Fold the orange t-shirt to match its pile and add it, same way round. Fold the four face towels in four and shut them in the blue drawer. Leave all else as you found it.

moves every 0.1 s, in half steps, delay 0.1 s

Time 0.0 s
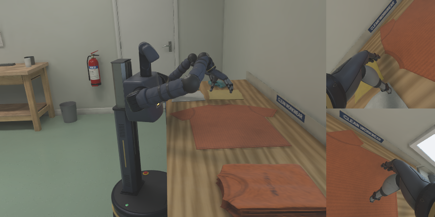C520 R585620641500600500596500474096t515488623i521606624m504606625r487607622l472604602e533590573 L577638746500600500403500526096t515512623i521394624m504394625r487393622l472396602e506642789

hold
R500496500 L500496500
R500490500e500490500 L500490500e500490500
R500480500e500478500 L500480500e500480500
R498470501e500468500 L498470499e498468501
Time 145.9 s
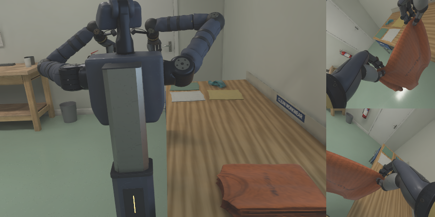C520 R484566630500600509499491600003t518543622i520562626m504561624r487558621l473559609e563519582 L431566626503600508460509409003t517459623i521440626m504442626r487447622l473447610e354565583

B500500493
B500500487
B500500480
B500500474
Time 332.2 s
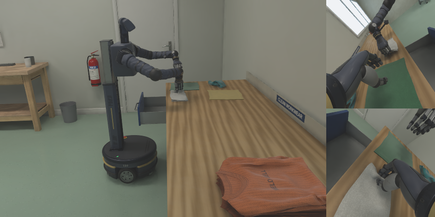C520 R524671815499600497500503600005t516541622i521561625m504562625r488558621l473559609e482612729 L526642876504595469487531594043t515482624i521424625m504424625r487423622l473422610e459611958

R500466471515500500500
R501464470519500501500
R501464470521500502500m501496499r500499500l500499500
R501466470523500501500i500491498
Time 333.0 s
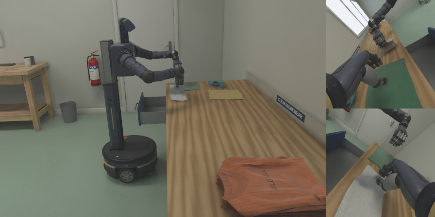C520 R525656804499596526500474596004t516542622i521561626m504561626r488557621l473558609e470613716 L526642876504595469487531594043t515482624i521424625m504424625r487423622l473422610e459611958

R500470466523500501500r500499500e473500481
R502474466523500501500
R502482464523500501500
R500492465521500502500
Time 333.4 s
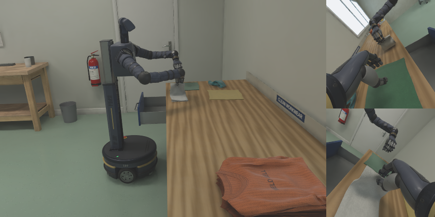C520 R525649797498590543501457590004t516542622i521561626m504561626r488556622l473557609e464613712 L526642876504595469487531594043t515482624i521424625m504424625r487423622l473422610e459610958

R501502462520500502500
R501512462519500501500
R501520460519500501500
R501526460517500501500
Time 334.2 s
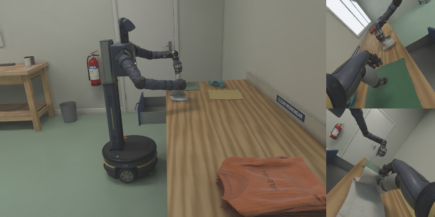C520 R526655781497575566502434575003t516543622i521561626m504561626r488555622l473557609e456621711 L526642876504595469487531594043t515482624i521424625m504424625r487423622l473422610e459611958

R500528466504500501500e499520511
R502528466504500501500e500524515
R500530466e500524515
R500528471502500501500
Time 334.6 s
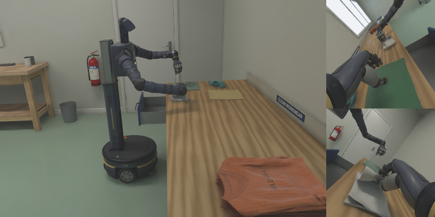C520 R526660774497572569502431572003t516543622i521561626m504561626r488556622l473557609e456625713 L526642876504595469487531594043t515482624i521424625m504424625r487423622l473422610e459610958

R499526477504500501500
R501518481
R500512487
hold
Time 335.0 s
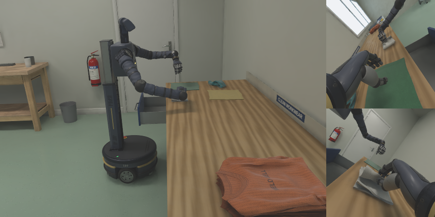C520 R526666768497570571502429570003t516543622i521561626m504561626r488556622l473557609e456629716 L526642876504595469487531594043t515482624i521424625m504424625r487423622l473422610e459611958

hold
hold
R499500498t500507498i499491497m500495498
R501498496t499500500i499495498m500498498r500503500l500503500
R500498494t499491502i500500499m500500499r500507500l500507500
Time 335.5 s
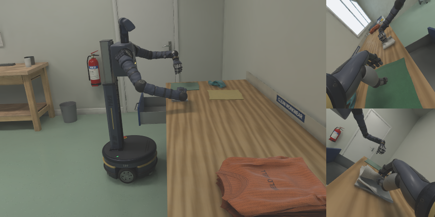C520 R526666767497570571502429570003t516543622i521561626m504561626r488556622l473557609e456629716 L526642876504595469487531594043t515482624i521424625m504424625r487423622l473422610e459611958

R500498494t499488502i500503500m500502500r500508500l500507500
R498498494t499487502i500506501m500505501r500508500l500508500
R499498496i500505500
R499498496t500494500i500505500m500505500r500505500l500506500
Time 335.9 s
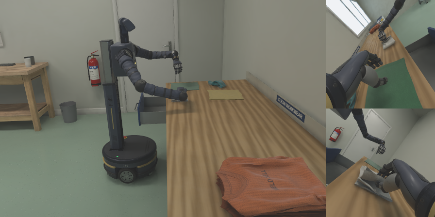C520 R526666766497570571502429570017t515531624i521563625m504563625r488564621l473565609e456628716 L526642876504595469487531594043t515482624i521424625m504424625r487423622l473422610e459611958

R500498494t500498500i500502500r500503500l500503500
R500498494t500497500i500504500m500504500r500504500l500505500
R501498496m500503500r500503500l500503500
hold
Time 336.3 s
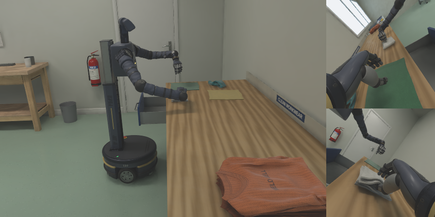C520 R526666765497570571502429570028t515525624i521568626m504568625r488569622l473571609e456628715 L526642876504595469487531594043t515482624i521424625m504424625r487423622l473422610e459611958

hold
hold
R500498494t501498500i500501500m500501500r500501500l500501500 L499500490502500499500
R499498484 L499502475502502499500
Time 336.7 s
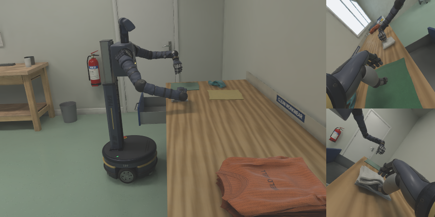C520 R526665765497570571502429570031t514524625i521570625m504570625r488571622l473573609e457628715 L526642876504595470487531594043t515482624i521424625m504424625r487423622l473422610e459611958

R500498471 L499504454
R499494461 L499506435502504499500e536510474
R499488456494502500500 L498508423504506501500
R499482456485504498500 L498510417
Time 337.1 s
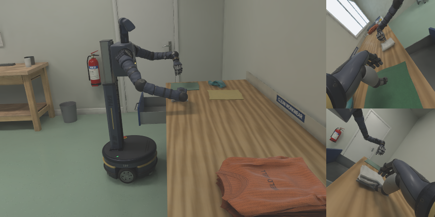C520 R526664758497571571502429571034t515522624i521571625m504571626r488572622l473573609e457627715 L526643864503596471489529595043t515482624i521424625m504424625r487423622l473422610e465612955

R499470461480506498500 L497512415502504499500
R498460465479508498500 L497512415504506499500
R498456465477508499500 L497512415504506499500
R498458467475510499500e473450466 L497514415502504499500
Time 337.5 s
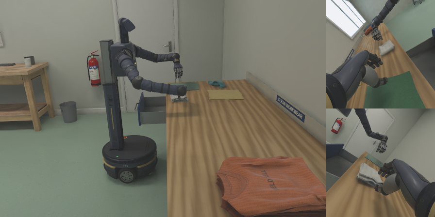C520 R526658749501581559505441580034t515522624i521571625m504571626r488572622l473574609e453621709 L525646846502596474493526596043t515482624i521424625m504424625r487423622l473422610e475617944

R499460469475512501500 L497514415502504499500
R500462471478514503500 L498516417504504499500t500501500i500499500m500499500r500499500l500498500
R504464472478516504500 L498518417504504499500e541506435
R506464473478518504500 L498518417502504499500e539504434
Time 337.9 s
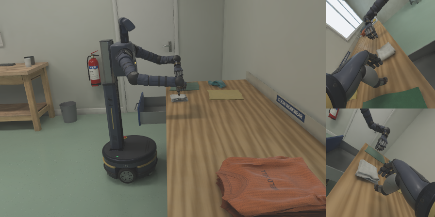C520 R526650741505590543514457589034t515522624i521571625m504571626r488572622l473574609e447611702 L525650827501597476496524597044t515483624i521423625m504423625r487423622l473421610e485620931

R506466477480516504500 L498518417502502499500
R505470482482514503500 L498520417504502499500
R504480486488510502500 L498522417504502499500
R503488491492506500500 L496524418502502499500
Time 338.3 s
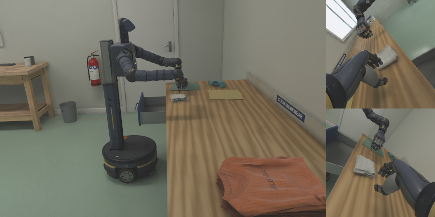C520 R528643736507595529525470592034t515522624i521571625m504571626r488572622l473574609e444605699 L525654809500598479498521598045t515483624i521423625m504423625r487422622l473420610e493621916

R503494497 L498524423502502499500
L499522435504502499500
L498514452
L498508471
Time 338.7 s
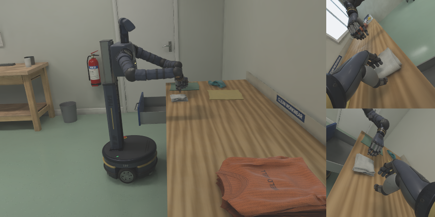C520 R528642735507596526527473592034t515522624i521571625m504571626r488572622l473574609e444603699 L525659793500598482500518598045t515483624i521423625m504423625r487422622l473420610e496623900

L498504488
hold
L500500500
hold
L500502500
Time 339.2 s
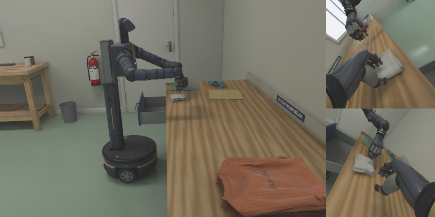C520 R528642735507596526527472592034t515522624i521571625m504571626r488572622l473574609e444603699 L524660791500598481500519598045t515483624i521423625m504423625r487422622l473420610e496623896

L499508498
L501518496
L502536491
L503546489
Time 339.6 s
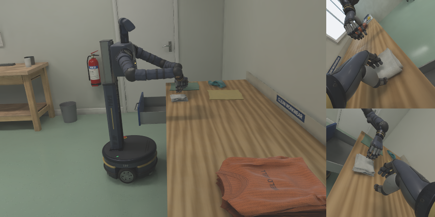C520 R528642735507596527527472592034t515522624i521571625m504571626r488572622l473574609e444603699 L525663790500598481500519598045t515483624i521423625m504423625r487422622l473420610e496624895

L501540489
L500526494
L499516498500500500500e499500496
L500510500
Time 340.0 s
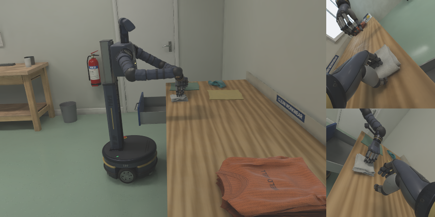C520 R528642735507596527527472592034t515522624i521571625m504571626r488572622l473574609e444603699 L525670788500598481500519598045t515483624i521423625m504423625r487422622l473420610e494628892

L500508500
L500510500t501499500i500501500r500503500l499502500
L499508498t501494500i500503500m500502500r500506500l499507500
Lt501489498i500505499m500503499
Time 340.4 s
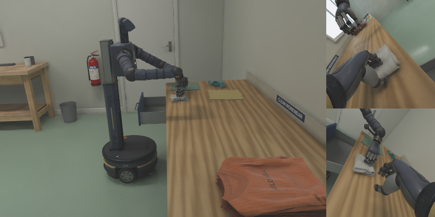C520 R528642735508596526527472592034t515522624i521571625m504571626r488572622l473574609e444603699 L525671788500598481500519598045t515483624i521424625m504423625r487424622l473421610e494627892

L501508496t501482497i500509499m500505499
L501506496t501481495i500511498m500506499r500503500l500503500
L499506498m500506500r500503500l500503500
L499506498t501490497i500509498m500506499r500504500l500504500
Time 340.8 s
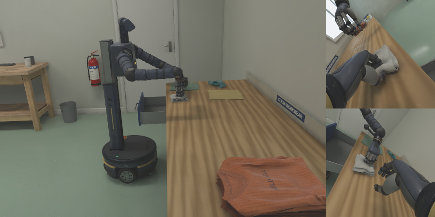C520 R528642735507596527527472592034t515522624i521571625m504571626r488572622l473574609e444603699 L525671787500598481500519598021t516465621i521430625m504428624r487429621l472428610e494628891

L499506498i500509499r500504500l500504500
L499506498m500505500r500504500
L499506498t500492499i500508499l500502500
Lt500491498i500508498m501504500r500503500l500502500
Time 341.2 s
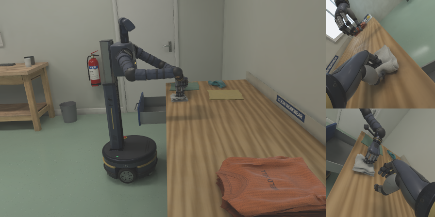C520 R528642735507596527527472592034t515522624i521571625m504571626r488572622l473574609e444603699 L525671786500598480500520598016t516464621i521434625m504432624r487433622l472432610e494628890

L499508498t501490497i500508498m501505499r500503500l500503500
L499508498t501489496i500509498r500504500l500504500
L499508498m500505499
L499508496
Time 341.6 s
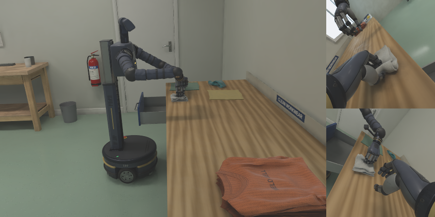C520 R528642735508596526527472592034t515522624i521571625m504571626r488572622l473574609e444603699 L525671785500598480500520598013t517463622i521436624m504434624r487436622l472435610e494628890

L499508496i499508498
L499508496t500489496r500502500
L499508496t500488496i499508498l500501500
R499500498 L500508494
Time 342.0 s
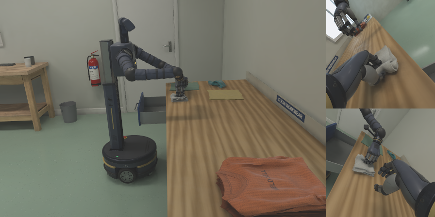C520 R528642736508596526527473592034t515522624i521571625m504571626r488572622l473574609e444603699 L525671784500598481500519598012t517463622i521437624m504436624r487438622l472436610e494627889

L500508494m500503500
L499508496
L499508496
Li500508498m500503499r500501500l500501500
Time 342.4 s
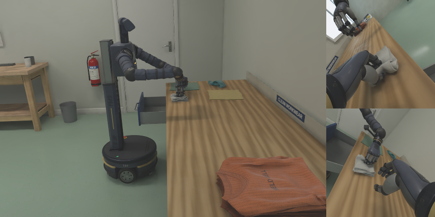C520 R528642735508596526527472592034t515522624i521571625m504571626r488572622l473574609e443603699 L525671783500598481500519598012t517464622i520437624m504437624r487439621l472437610e494627888

Lt500487496
hold
R502502499
Lm500503500
Li500509498
Ll500501500
Lt500486495m501504499r500501500
L500510500r500502500
hold
Lm500504499
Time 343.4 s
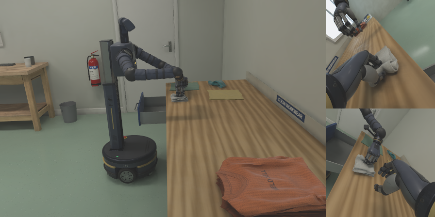C520 R528642735508596526527472592034t515522624i521571625m504571626r488572622l473574609e444603699 L525671783500598481500519598011t517464623i521438625m504438624r487441622l472439610e494627887

L500508500
L499502498500500500500i500509497l500501500
L500494494498500501500
L501478489494500502500t500485495
L499460484490500501500
L499446475489500499500
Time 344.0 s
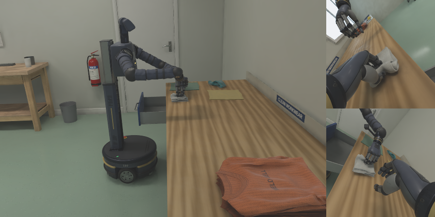C520 R528642735507596527527472592034t515522624i521571625m504571626r488572622l473574609e444603699 L525669781500598479500521598011t517464623i521438625m504438625r487441622l472440610e494627887

L498442471489500499500i499510497m500505498
L498442471488500502500
L496444474488500502500r501502500
L491444484489500499500e508484500
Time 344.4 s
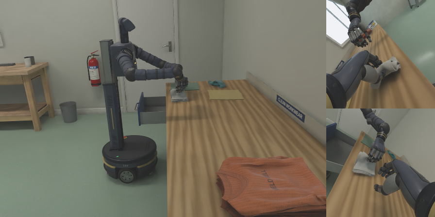C520 R528642735507596527527472592034t515522624i521571625m504571626r488572622l473574609e444603699 L525657775500596470500530596010t517463623i521437625m504438625r487441622l473440609e496625885

L487442491489500499500t500486495e509484510
L480448498489500499500
L475456499490500501500l500501500
L477468501492500500500
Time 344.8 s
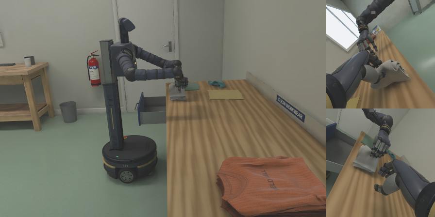C520 R528642735507596527527472592034t515522624i521571625m504571626r488572622l473574609e444603699 L522645772500593463500537593010t517462623i521437625m504438625r488442622l473440609e497622886

L484480501
L492490500
hold
hold
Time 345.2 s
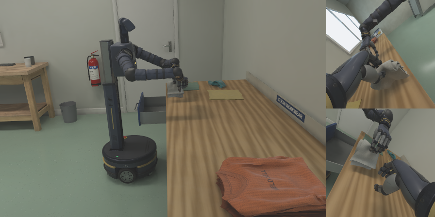C520 R528642735507596527527472592034t515522624i521571625m504571626r488572622l473574609e444603699 L518640772500592460500540592010t517462623i521437625m504437625r488442622l473441609e497622888

hold
hold
hold
hold
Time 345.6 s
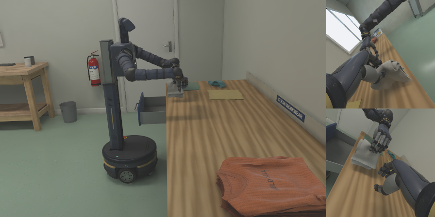C520 R528642735507596527527472592034t515522624i521571625m504571626r488572622l473574609e444603699 L518640772500592460500540592010t517462623i521437625m504437625r488442622l473441609e497622888

hold
hold
hold
hold
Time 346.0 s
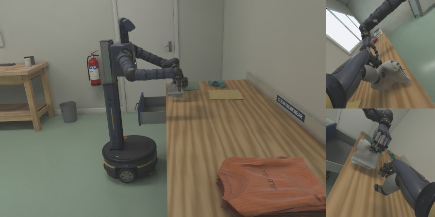C520 R528642735507596527527472592034t515522624i521571625m504571626r488572622l473574609e444603699 L518640772500592460500540592010t517462623i521437625m504437625r488442622l473441609e497622888

hold
hold
hold
L491498505
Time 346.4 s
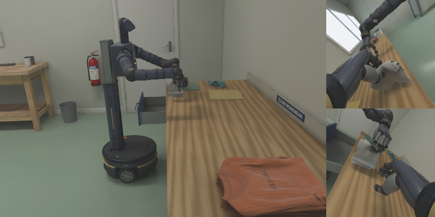C520 R528642735507596527527472592034t515522624i521571625m504571626r488572622l473574609e444603699 L518640772500592460500540592010t517462623i521437625m504437625r488442622l473441609e497622888

L482498510498500501500
L470498517
L457496523498500501500
L446496529496500501500
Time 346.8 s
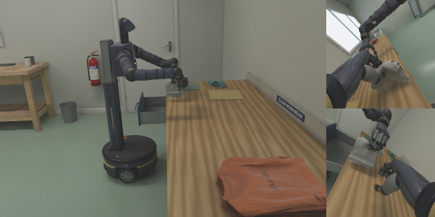C520 R528642735507596527527472592034t515522624i521571625m504571626r488572622l473574609e444603699 L515639774500591459500541591010t517462623i521437625m504437625r488442622l473441609e497623891

L442498530
L441498532498500499500
L441498532496500499500
L439500533
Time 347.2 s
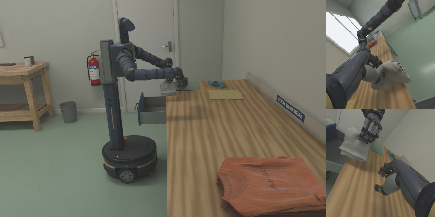C520 R528642735507596527527472592034t515522624i521571625m504571626r488572622l473574609e444603699 L502639780500591457500543591010t517462623i521437625m504437625r488442622l473441609e494626899

L438502536
L436504538498502501500
L434508539496502501500
L440510535496500501500
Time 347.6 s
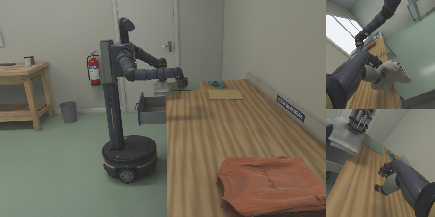C520 R528642735507596527527472592034t515522624i521571625m504571626r488572622l473574609e444603699 L489639788500590456500544590010t517462623i521437625m504437625r488442622l473441609e489631907

L449512530
L459520525
L471532521
L476548518
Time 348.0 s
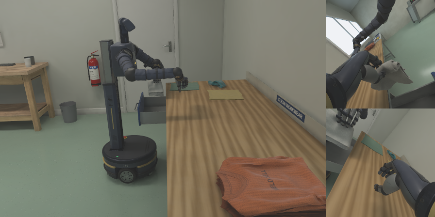C520 R528642735507596527527472592034t515522624i521571625m504571626r488572622l473574609e444603699 L477642795500589454500546589010t517462623i521437625m504437625r488442622l473441609e483637914

L479560515502500499500
L483572513504500501500
L486576510
L489572505502502499500
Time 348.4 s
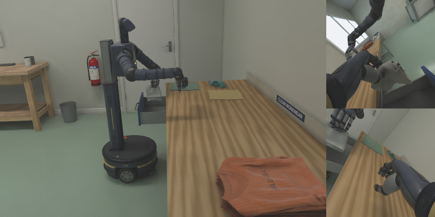C520 R528642735507596527527472592034t515522624i521571625m504571626r488572622l473574609e444603699 L473655798500590456499544590010t517462623i521437625m504437625r488442622l473441609e476642918

L494568502502500499500t500486495
L498566501502500499500
L496566501502500499500
L496566501502500499500
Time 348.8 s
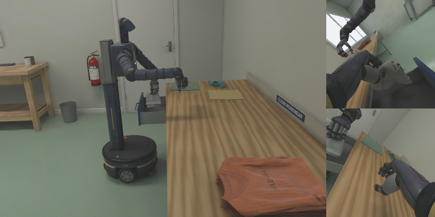C520 R528642735507596527527472592034t515522624i521571625m504571626r488572622l473574609e444603699 L471670799500590457500543590010t517462623i521437625m504437625r488442622l473441609e470645920

L498566501502500499500
L498560501502500499500
L498554501
L500540500502500499500
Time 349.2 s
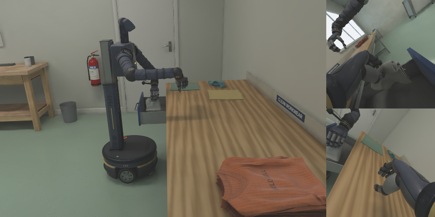C520 R528642735507596526527472592034t515522624i521571625m504571626r488572622l473574609e444603699 L471685799500591459500541591010t517462623i521437625m504437625r488442622l473441609e467648920

L500524500
L500510500
hold
hold
